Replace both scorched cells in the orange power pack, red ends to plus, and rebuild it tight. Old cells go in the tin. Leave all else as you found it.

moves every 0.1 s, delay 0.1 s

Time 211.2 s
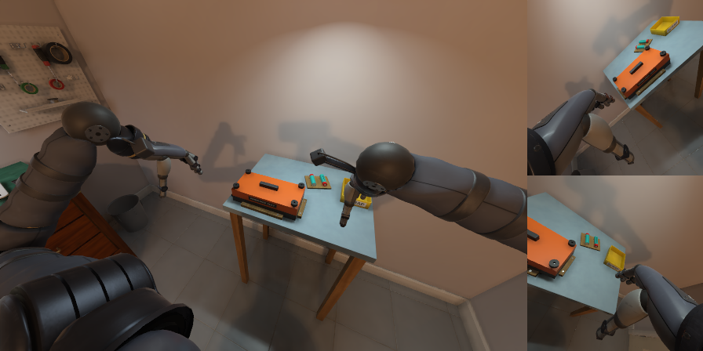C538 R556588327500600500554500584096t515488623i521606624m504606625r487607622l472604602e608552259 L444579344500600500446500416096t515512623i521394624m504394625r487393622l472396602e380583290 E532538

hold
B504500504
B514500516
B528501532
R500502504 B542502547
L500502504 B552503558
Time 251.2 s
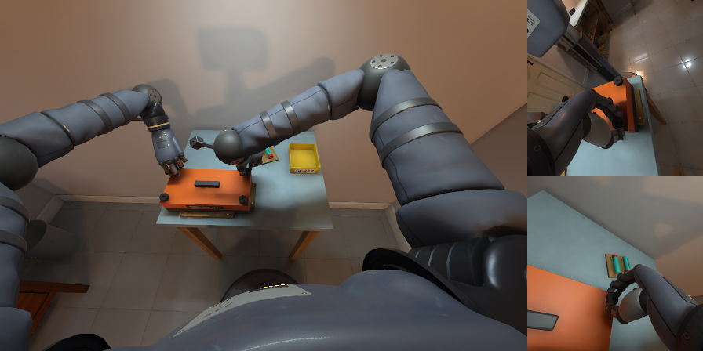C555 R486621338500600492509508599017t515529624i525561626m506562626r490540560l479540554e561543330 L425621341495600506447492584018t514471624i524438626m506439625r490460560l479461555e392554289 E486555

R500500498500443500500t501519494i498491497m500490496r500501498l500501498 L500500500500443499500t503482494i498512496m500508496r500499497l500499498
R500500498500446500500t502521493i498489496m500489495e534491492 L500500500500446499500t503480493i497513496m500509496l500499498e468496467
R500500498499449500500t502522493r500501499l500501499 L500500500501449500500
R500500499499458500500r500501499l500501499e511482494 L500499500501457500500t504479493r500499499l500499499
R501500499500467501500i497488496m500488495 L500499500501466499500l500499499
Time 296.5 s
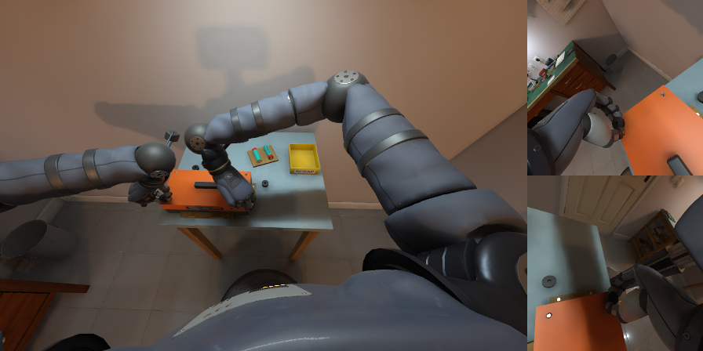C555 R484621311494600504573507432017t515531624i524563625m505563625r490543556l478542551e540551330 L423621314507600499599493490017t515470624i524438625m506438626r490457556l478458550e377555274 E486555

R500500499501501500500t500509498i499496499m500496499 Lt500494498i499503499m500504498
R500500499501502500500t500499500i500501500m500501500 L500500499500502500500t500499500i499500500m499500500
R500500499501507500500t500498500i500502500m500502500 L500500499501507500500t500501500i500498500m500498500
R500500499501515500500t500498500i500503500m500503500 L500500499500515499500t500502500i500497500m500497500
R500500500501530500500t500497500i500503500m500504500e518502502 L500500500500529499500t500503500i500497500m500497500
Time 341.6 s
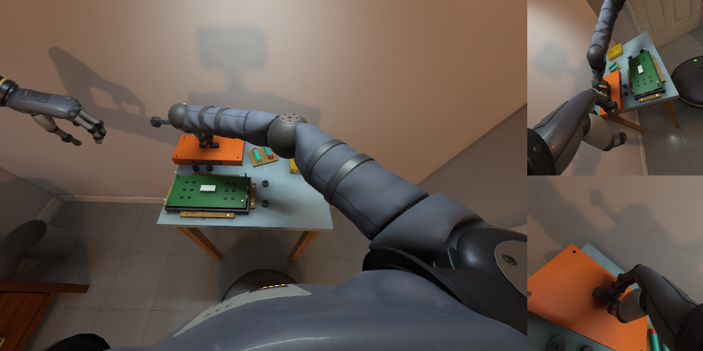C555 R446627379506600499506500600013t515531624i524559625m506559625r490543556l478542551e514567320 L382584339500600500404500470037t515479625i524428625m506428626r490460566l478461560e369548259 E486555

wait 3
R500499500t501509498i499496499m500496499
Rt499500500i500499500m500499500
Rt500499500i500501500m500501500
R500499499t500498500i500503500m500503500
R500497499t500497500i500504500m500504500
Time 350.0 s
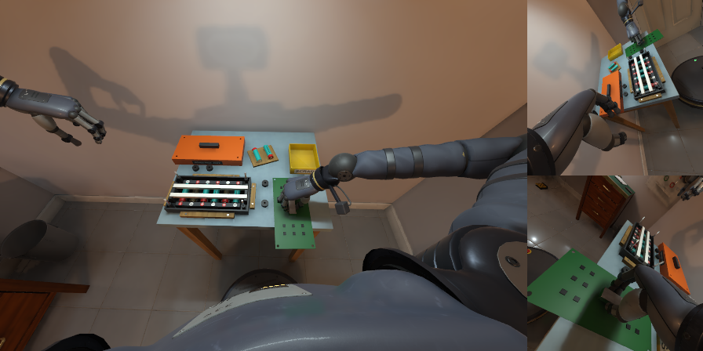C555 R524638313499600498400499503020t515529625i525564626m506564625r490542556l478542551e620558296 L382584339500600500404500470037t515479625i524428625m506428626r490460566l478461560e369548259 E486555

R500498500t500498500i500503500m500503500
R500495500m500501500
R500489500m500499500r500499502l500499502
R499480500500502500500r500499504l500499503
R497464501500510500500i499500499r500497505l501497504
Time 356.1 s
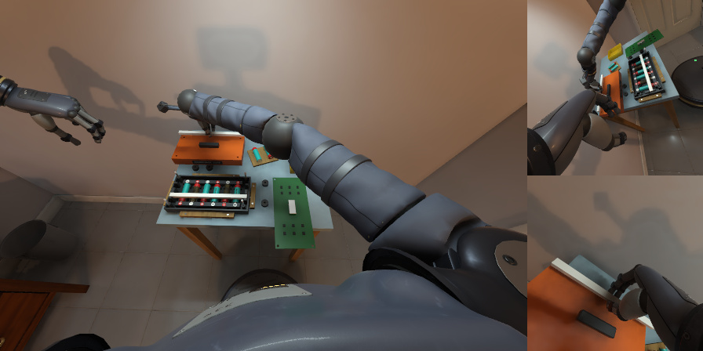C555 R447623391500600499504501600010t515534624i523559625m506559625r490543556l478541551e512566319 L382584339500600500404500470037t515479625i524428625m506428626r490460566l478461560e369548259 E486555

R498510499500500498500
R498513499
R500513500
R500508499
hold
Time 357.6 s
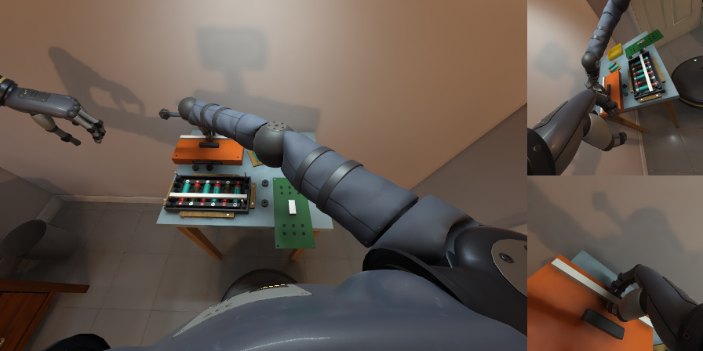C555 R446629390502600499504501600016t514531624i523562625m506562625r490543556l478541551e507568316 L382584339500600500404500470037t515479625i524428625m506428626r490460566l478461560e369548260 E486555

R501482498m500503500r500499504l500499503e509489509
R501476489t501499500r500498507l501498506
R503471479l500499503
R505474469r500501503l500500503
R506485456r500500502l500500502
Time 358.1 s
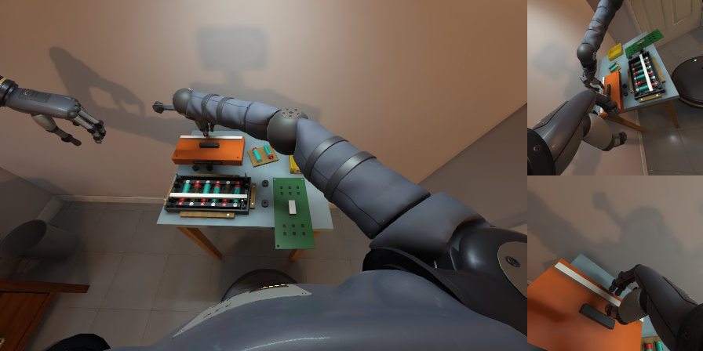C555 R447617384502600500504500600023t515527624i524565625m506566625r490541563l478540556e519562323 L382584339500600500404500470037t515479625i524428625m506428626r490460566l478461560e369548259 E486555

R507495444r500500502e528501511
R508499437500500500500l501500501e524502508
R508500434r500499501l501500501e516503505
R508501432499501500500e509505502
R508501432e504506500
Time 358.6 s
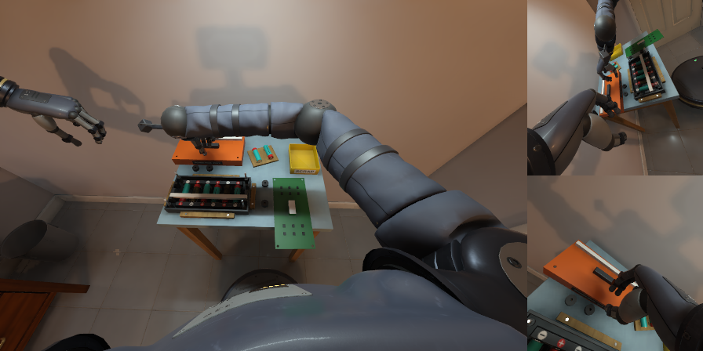C555 R450615353501600501504499600023t515527624i524565625m506566625r490540566l479539559e530564327 L382584339500600500404500470037t515479625i524428625m506428626r490460566l478461560e368548259 E486555

R508505433499500500500e499510498
R508512438e493515495
R505525456499500500500e494519494
R502535475
R501534490
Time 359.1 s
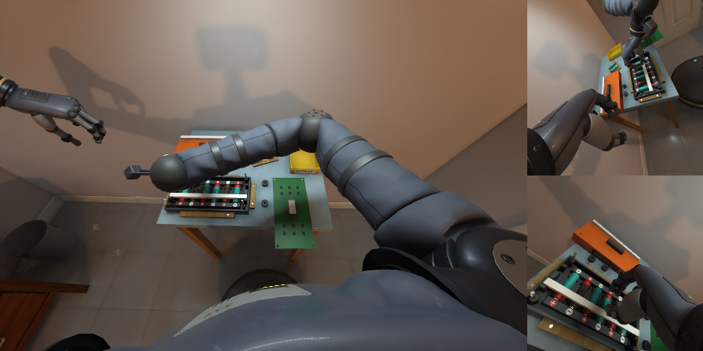C555 R454623324500600501505499600023t515527624i524565625m506566625r490540566l479539559e528572325 L382584339500600500404500470037t515479625i524428625m506428626r490460566l478461560e369548260 E486555

R500526497
R500514500
hold
R500500500
hold
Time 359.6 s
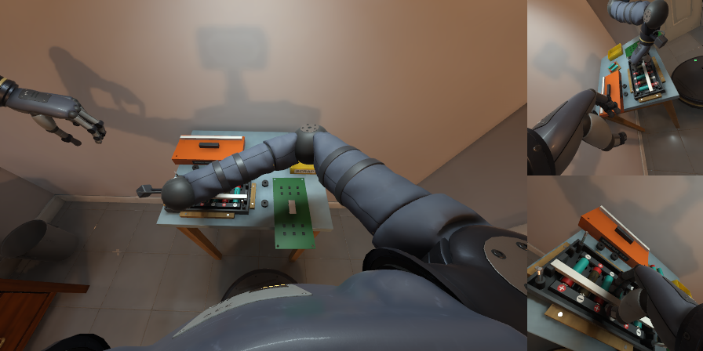C555 R454632322500600500505500600023t515527624i524565625m506566625r490540566l479539559e528576324 L382584339500600500404500470037t515479625i524428625m506428626r490460566l478461560e369548260 E486555

Rt500505500i500497501m500496500
Rm500495500
Rt500505500i500495500m500495500
Rt500505500i500493500m500495500
Rt500505500i500494500m500495500
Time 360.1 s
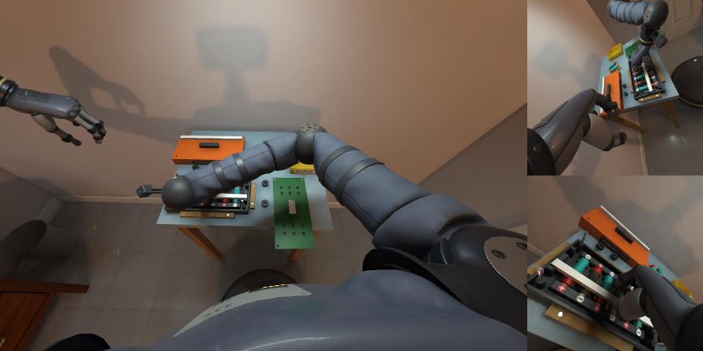C555 R454632322500600500505500600012t515533625i524560626m506560626r490540566l479539559e528576323 L382584339500600500404500470037t515479625i524428625m506428626r490460566l478461560e369548259 E486555

Rt500501500i500498500m500499500
Rt500505498i499498498m500498498
Rt501510497i499496498m500496498r500500498l500500498
Rt501513496i499494498m500495498r500500497
Rt501512496m500495498r500500497l501500497
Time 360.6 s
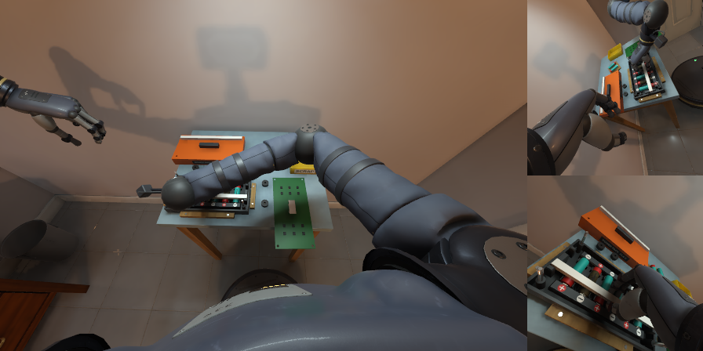C555 R454632322500600500505500600010t515534624i524559626m506559626r490540564l479539557e528576323 L382584339500600500404500470037t515479625i524428625m506428626r490460566l478461560e369548259 E486555

Ri499493498m500494497r500500497
Rr500500497l501501498
Rr500500497l500500498
R500498500
R500488500i499494498r500501497l500500498
R500476501
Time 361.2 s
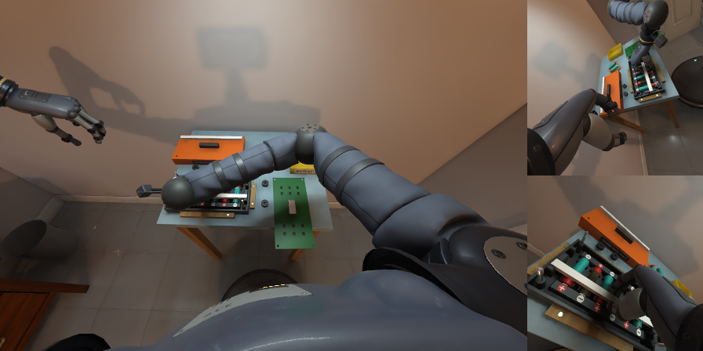C555 R454631322500600500505500600009t515534624i524558626m506559625r490540560l479540554e528575324 L382584339500600500404500470037t515479625i524428625m506428626r490460566l478461560e369548259 E486555

R499464506e500479506
R497459515r499501498l500501499e500466508
R493468534e503465508
R489483551e503476505
R488494559r500502499l500501499e501488502
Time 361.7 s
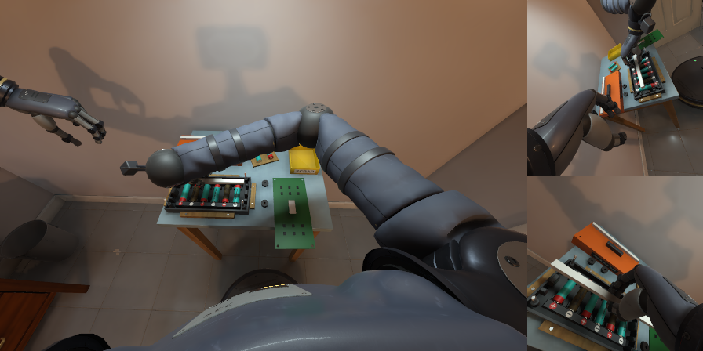C555 R451614333500600500505500600009t515534624i524558626m506559625r490541557l478541552e529561327 L382584339500600500404500470037t515479625i524428625m506428626r490460566l478461560e369548260 E486555

R487499560e496497499
R487506558e491507496
R489514553e488511494
R493524536e490513494
R497528518e494514495
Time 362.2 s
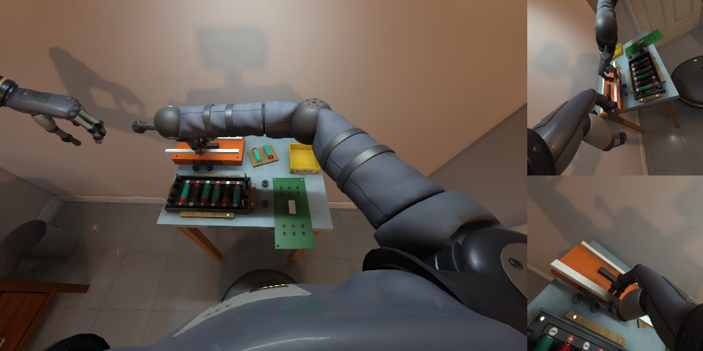C555 R446618363501600499505501600009t515534624i524558626m506559625r490543556l478542551e524564325 L382584339500600500404500470037t515479625i524428625m506428626r490460566l478461560e369548259 E486555

R498520505e497509497
hold
hold
hold
R501505500500501501500
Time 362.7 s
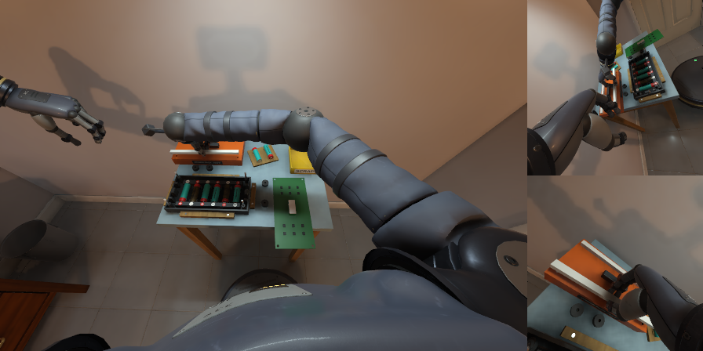C555 R445624365500600500505500600009t515534624i524558626m506559625r490543556l478542551e523566324 L382584339500600500404500470037t515479625i524428625m506428626r490460566l478461560e369548260 E486555

R502510499500501502500
R502513499
R501513499
R500508499
hold
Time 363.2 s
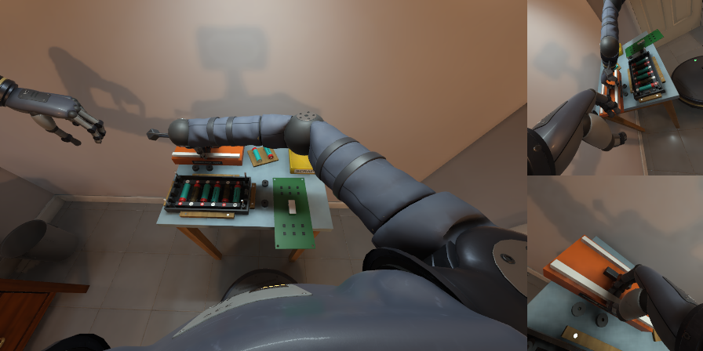C555 R445629365498600500506500600009t515534624i524558626m506559625r490543556l478542551e524569324 L382584339500600500404500470037t515479625i524428625m506428626r490460566l478461560e368548259 E486555

R500501500
hold
Rt501509498i499496499m500496499
Rt500503500i500499500m500499500
R500500500t500499500i500501500m500501500
Rt500498500i500503500m500502500
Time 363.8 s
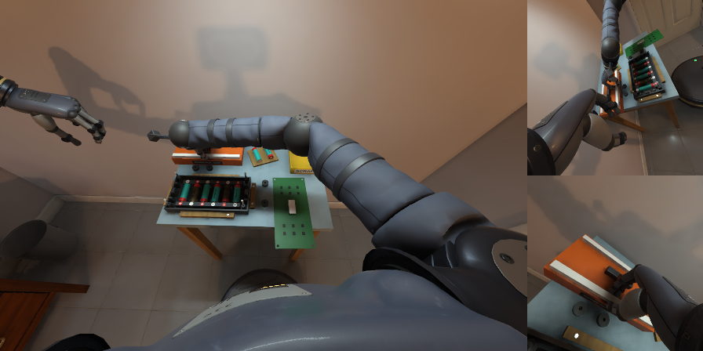C555 R445629365498600500506500600011t515533625i524558626m507559625r490543556l478542551e524569324 L382584339500600500404500470037t515479625i524428625m506428626r490460566l478461560e369548260 E486555

Rt500498499i500504500m500504500
R500498500t500497499i500505500m500505500
R500495500t500494500i500510500m500509500r500498504l501498502
R501489500t500495500i500507500m500506500r500499504l500499503
R501483499500497500500r500498507l500498506
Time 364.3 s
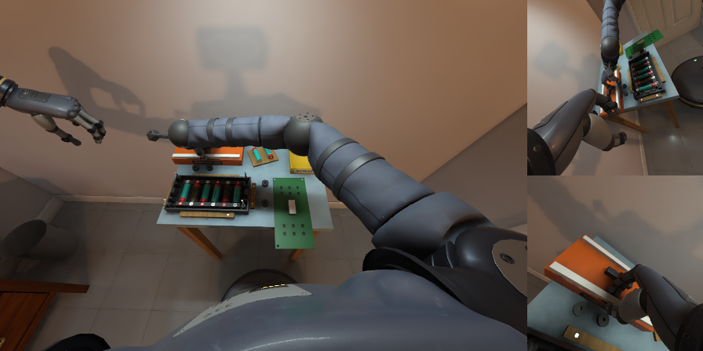C555 R445628365498600500506500600025t515527624i524567625m507567625r490541558l478541552e524568324 L382584339500600500404500470037t515479625i524428625m506428626r490460566l478461560e369548259 E486555

R503479495500484500500
R506479490500470500500i500499500r500500503l500500502e533485514
R508482489500468500500r500500502l501500502
R507486491500474500500r500500502
R503492495500486500500
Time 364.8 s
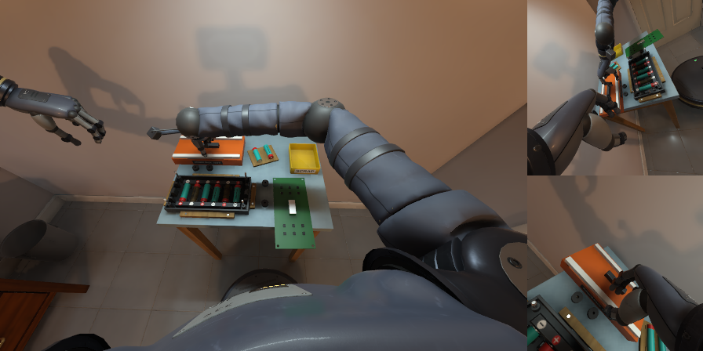C555 R447618361499600500467500594028t515525624i524568625m507568625r490540564l478539558e538562329 L382584339500600500404500470037t515479625i524428625m506428626r490460566l478461560e368548259 E486555

Rr500500501l500500501
hold
hold
Ri500501500
Rt500496501i500506501m499496498
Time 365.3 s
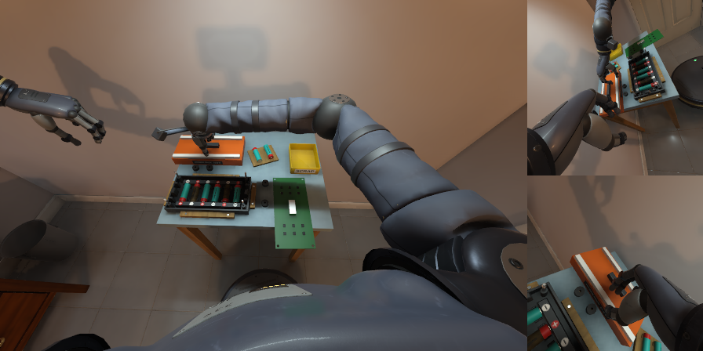C555 R448617360499600500460500592028t515525624i524568625m507568625r490540566l478539559e539562329 L382584339500600500404500470037t515479625i524428625m506428626r490460566l478461560e369548259 E486555

Rt500485502i498518502m498483486
Rt500472501i494529500m499477469
R500500499500499500500t500469498i493529497m501482459
Rt500478497i494518496m501493467
Rm501498485
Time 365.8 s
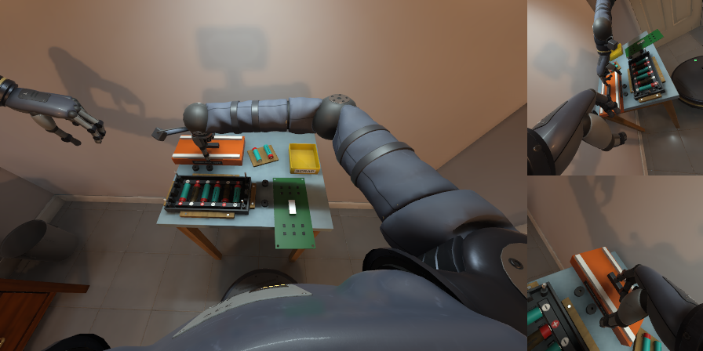C555 R448617360499600500459500591063t515495625i517602625m506543586r490540566l478539559e540562329 L382584339500600500404500470037t515479625i524428625m506428626r490460566l478461560e369548259 E486555

Rm500500494
Rm500500497
hold
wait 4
R501499498500498500500t501503501i500498501
R509496486500488500500t501513501i500485502
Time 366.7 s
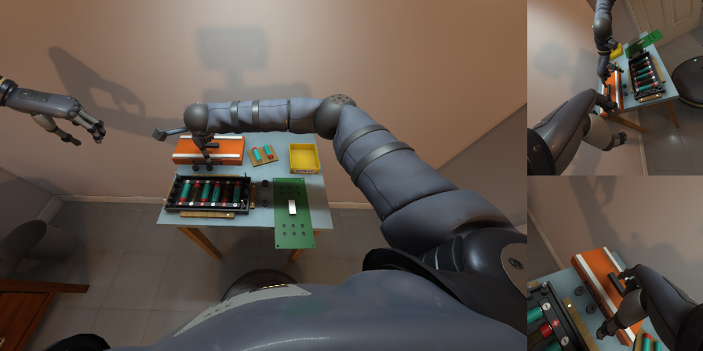C555 R448617360499600500459500591071t515488623i515605624m506543574r490540566l478539559e540562329 L382584339500600500404500470037t515479625i524428625m506428626r490460566l478461560e369548259 E486555

R517492473500477500500t500515501i500483502
R524493463500471500500t500512500i500487500
R527497457500469500500t500511500i500490500e542496501
R527500455500468500500t500513500i500489500e541496499
R526503456500467499500t500513500i500489500e538495498
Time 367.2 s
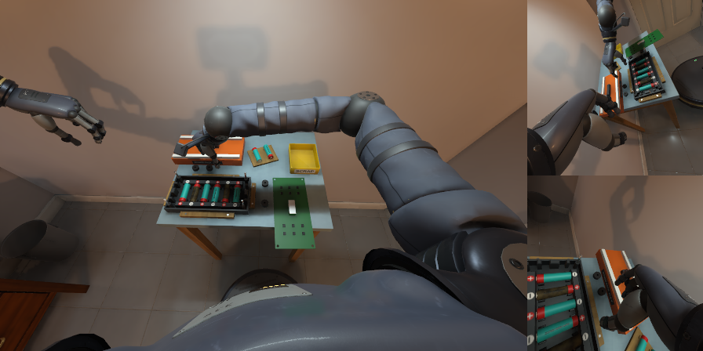C555 R458615343499600500423499563041t515508625i515584626m506543574r490540566l478539559e560561330 L382584339500600500404500470037t515479625i524428625m506428626r490460566l478461560e368548259 E486555

R524513460499465499500t500511500i500489500
R520522466499465500500t500509500
R513530479499471500500t500508500i500494500
R506533491500480500500t500503499i500493499
R501522498500489500500t502520494i503475492m500500498r500500498l501500499
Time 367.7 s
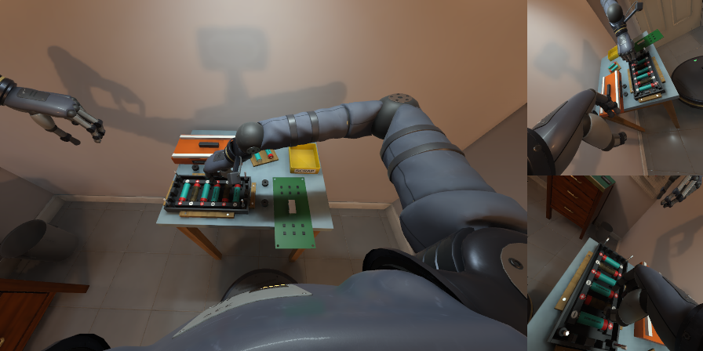C555 R468624326500600500401500511018t515524625i516570626m506543574r490540566l478539559e570564328 L382583339500600500404500470037t515479625i524428625m506428626r490460566l478461560e368548260 E486555

Rt500506499i500493499m500501500r500499500l501500500
Rt501518495i502486495m500500498r500500498l500500498
Rt499491503i498513504m500500501r500500501l500500501
hold
R500500500i498513503
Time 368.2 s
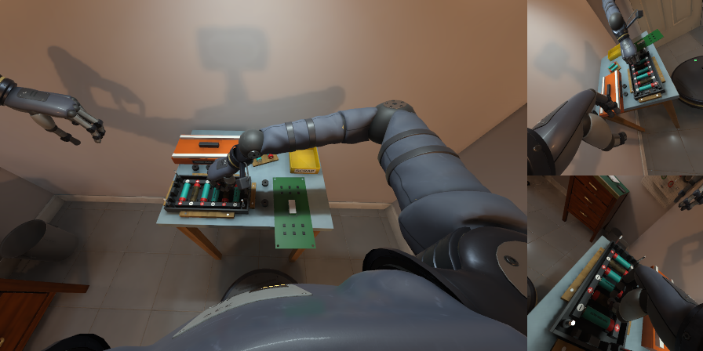C555 R468628326500600500400500504002t516534623i516560624m506543573r490540565l479539559e570565328 L382583339500600500404500470037t515479625i524428625m506428626r490460566l478461560e369548260 E486555

hold
hold
R499506499t500502500i500498500
R499513500
R499518500e497507499
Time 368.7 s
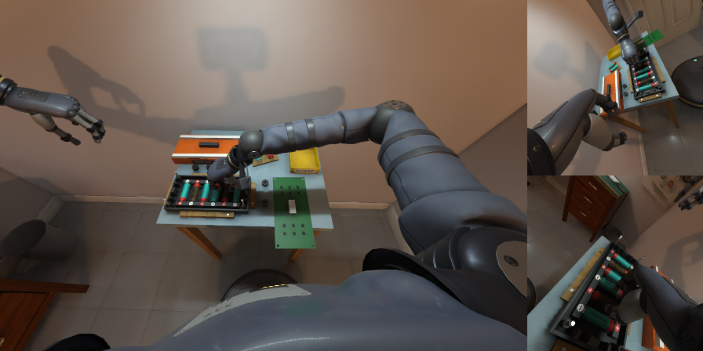C555 R467630325500600500400500504013t515527625i515567625m506543574r490540566l479539560e570566328 L382583339500600500404500470037t515479625i524428625m506428626r490460566l478461560e369548260 E486555

R500518500
R500511500500501500500
hold
hold
hold
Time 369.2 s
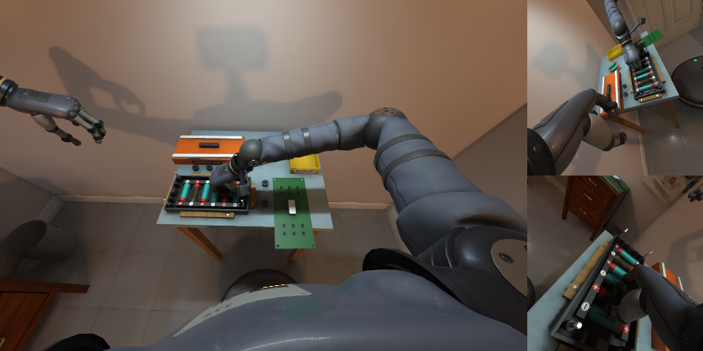C555 R467636325500600500400500505010t515528625i516564625m506543574r490540566l479539560e569569328 L382584339500600500404500470037t515479625i524428625m506428626r490460566l478461560e368548260 E486555

Rt500504500i500498501
Rt500505500i500497501
Rt500500499i500495500
Rt500503499i500496499
Rt500508498i501493498m500500499r500500499l500500499
Rt501512497i502491497m500500497r500500497l500500497
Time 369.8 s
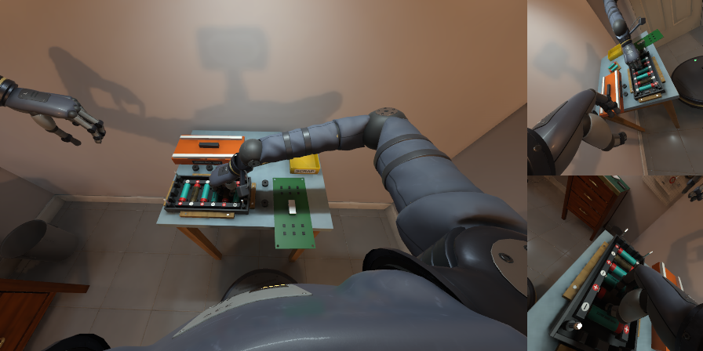C555 R467636325500600500400500505008t515529624i515561626m506543574r490540566l479539559e569569327 L382584339500600500404500470037t515479625i524428625m506428626r490460566l478461560e369548259 E486555

Ri501491497l501500497
Rm500500497r500500497
Rt501510498m500500497r500500497l501501498
Rm500500497l501500498
Rm500500497r500500497l500500498
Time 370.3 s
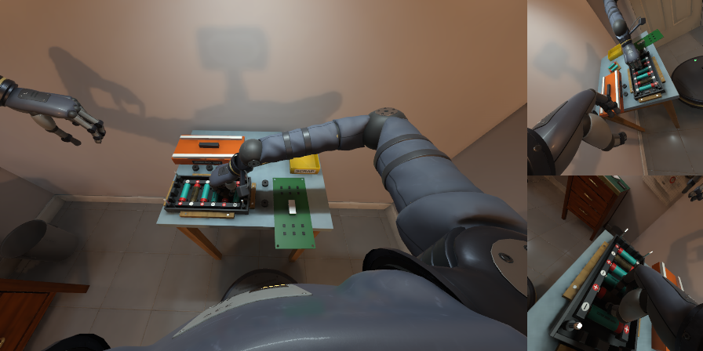C555 R467636325500600500400500505007t515530625i515561626m506544569r490540561l479540555e569569327 L382584339500600500404500470037t515479625i524428625m506428626r490460566l478461560e369548259 E486555

R500499500
R500493500m500500497r500501497l500500498
R500486500
R500482500m500500497l500501498
R501479500500501500500r499501498
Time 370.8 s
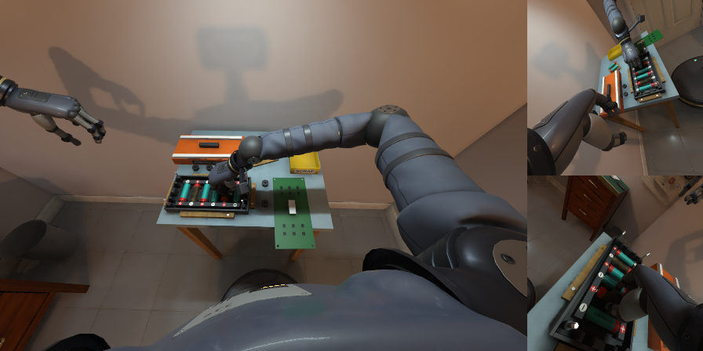C555 R467631325500600500400500505007t515530625i515561626m506544565r490541558l479540552e570567328 L382584339500600500404500470037t515479625i524428625m506428626r490460566l478461560e369548259 E486555

R503469501500507500500
R509460505500515500500m500501499r500501499l500501499
R524463515500523500500e526480496
R541475526500528500500m500501499r500502499e540485490
R551488532500529500500e545492485
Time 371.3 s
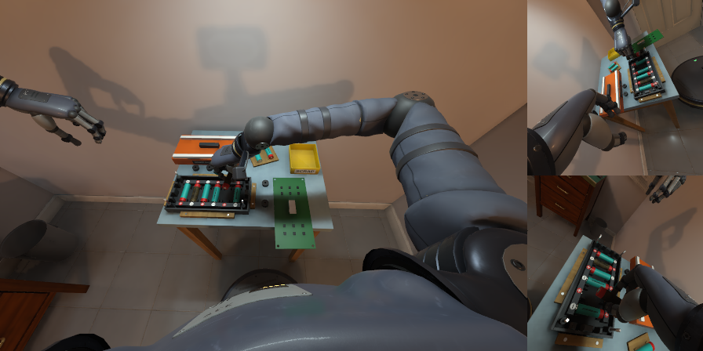C555 R478615332500600500407500536008t515530625i515562626m506545563r490542556l478541551e581558326 L382584339500600500404500470037t515479625i524428625m506428626r490460566l478461560e369548260 E486555

R554497534499529500500e543497482
R554500535499529500500e540500480
R554500534500528499500e537500479
R554500534500528499500e531497480
R554500534500528499500
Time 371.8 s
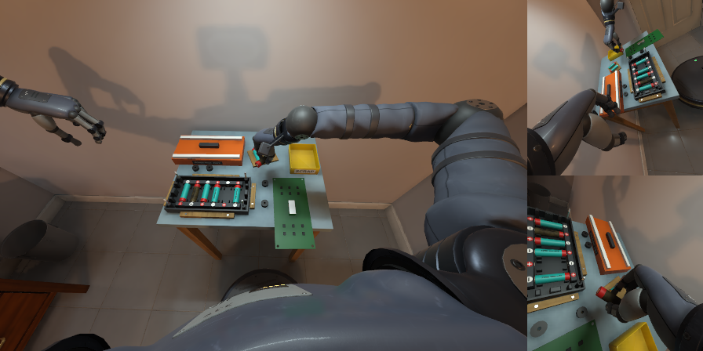C555 R507614350500600499439500579008t515530625i515562626m506545563r490543555l478541551e602557315 L382584339500600500404500470037t515479625i524428625m506428626r490460566l478461560e369548259 E486555

R554500535500528499500
R554501535501528500500
R553505534501529500500
R549511531500529499500e510501491
R534521521500524499500e502504498
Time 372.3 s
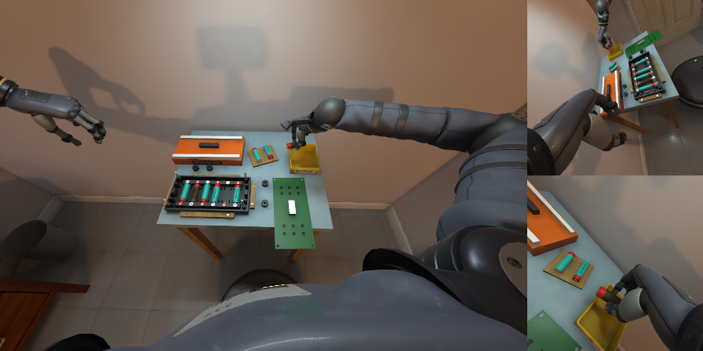C555 R536616368499600500488500599008t515530625i515562626m506545563r490543555l478541551e611558306 L382584339500600500404500470037t515479625i524428625m506428626r490460566l478461560e368548260 E486555

R517527511500517499500e496509503
R505520504500509499500e495508504
hold
hold
hold
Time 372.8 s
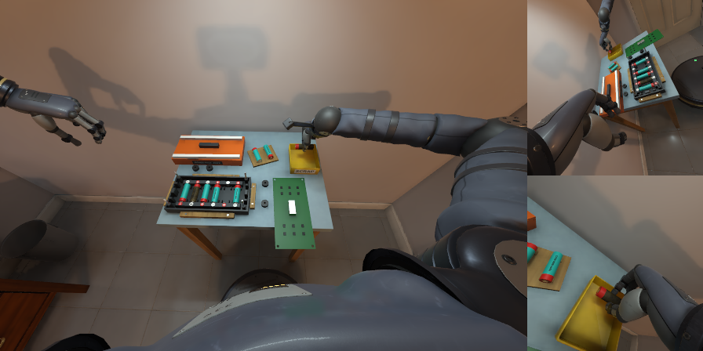C555 R541624370500600500505500600008t515530625i515562626m506545563r490543555l478541551e610560307 L382584339500600500404500470037t515479625i524428625m506428626r490460566l478461560e369548259 E486555

R500500499500500500500
hold
R500506500
R500516500
R500522500
R500521500501501501500
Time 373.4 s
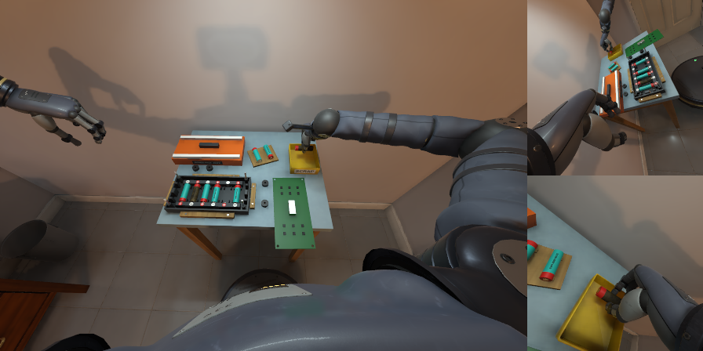C555 R541629370500600500505500600008t515530625i515562626m506545563r490543555l478541551e609563308 L382584339500600500404500470037t515479625i524428625m506428626r490460566l478461560e369548259 E486555

R500517500
R500516500500500500500
R499512500
hold
hold
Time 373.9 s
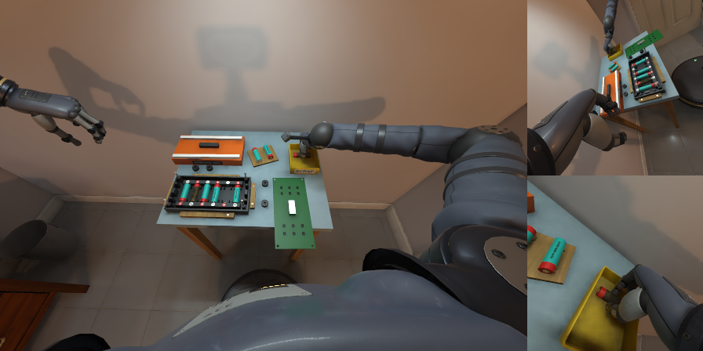C555 R541637371500600500505500600008t515530625i515561626m506545563r490543555l478541551e608566308 L382584339500600500404500470037t515479625i524428625m506428626r490460566l478461560e369548259 E486555

Rt500507498i501493498
R501500500t500502499i500497499
Rt500499500i500501500
Rt500498500i500502500
R500498500t500497500i500503500
R500493500t500496500i500504500
R500479500t500497500m500500502r500499501l500499501e504489499
R499466500500497500500t500499500r500499502l501498503e506483498
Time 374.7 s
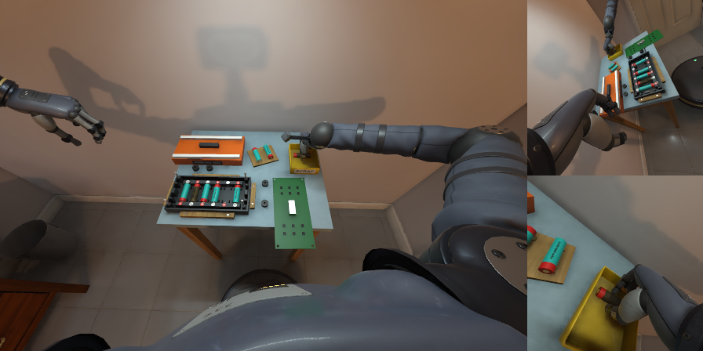C555 R541635370500600500505500600015t515526625i515566626m506545563r490543556l478541551e609564307 L382584339500600500404500470037t515479625i524428625m506428626r490460566l478461560e368548259 E486555

R491463500500479500500m500498507r500498506l501498505
R483469501500461500500t500501500m500499507r500499504
R476481502500455500500m500500503r500497504e502484500
R470492503500456500500m500500502r500499505l500500502
R467498504500458500500m500500502
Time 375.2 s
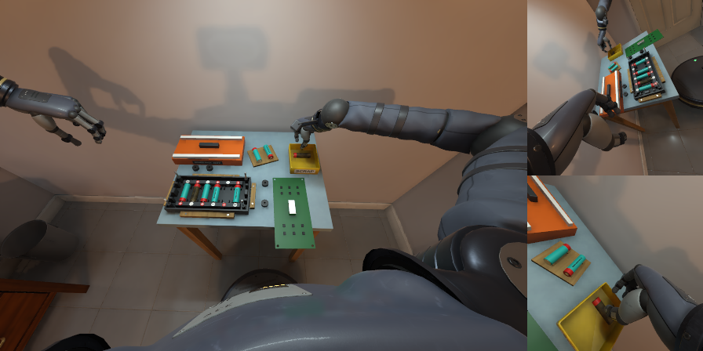C555 R533620371500600500453500588015t515526625i515567626m507544570r490540562l479539556e610556308 L382584339500600500404500470037t515479625i524428625m506428626r490460566l478461560e368548260 E486555

R467500504500459501500l500500502
R468500503500460501500m500500502
R469501503500459500500m500500502r500500501l500500502
R468503503500456500500m500500502e462529521
R467505503500454500500e452537521
